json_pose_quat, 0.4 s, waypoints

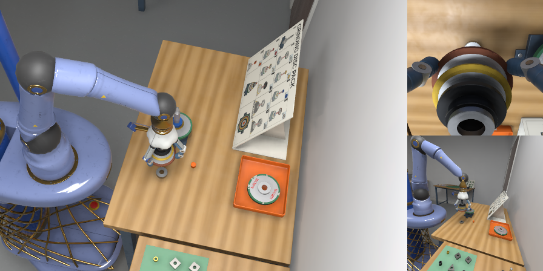R 399 76 145, 0 0 -100, 50 87 0, 81, tips 0 -52 146, 41 22 146, -41 23 146. Base. Camera 559 -595 1402, -3 52 -86, 98 19 8
{"arm": {"position": [0.399, 0.076, 0.145], "rotation": [0.000, 0.257, 0.966, 0.001], "gripper": 0.081, "thumb": [0.000, -0.052, 0.146], "index": [0.041, 0.022, 0.146], "middle": [-0.041, 0.023, 0.146]}, "base": [0.000, 0.000, 0.000]}

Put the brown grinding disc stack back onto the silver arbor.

{"arm": {"position": [0.405, 0.151, 0.197], "rotation": [-0.003, 0.257, 0.966, 0.000], "gripper": 0.067, "thumb": [0.000, -0.038, 0.145], "index": [0.020, 0.011, 0.142], "middle": [-0.020, 0.012, 0.142]}}
